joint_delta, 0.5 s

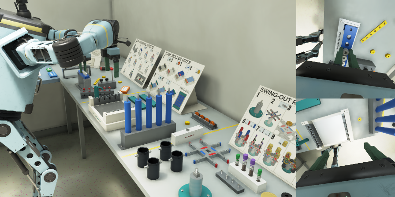R joints 133 72 -101 117 -78 98 -135, 395 -366 1093, 0 0 -100, 0 -100 0, 110. L joints 93 59 -84 117 79 -87 -31, 418 277 920, 0 1 -100, 100 1 0, 17. Torso joints 466. Base. Camera -63 -1651 1508, 42 82 -38, 89 -45 0

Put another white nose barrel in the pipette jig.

L499500499501498501500515 B500500500
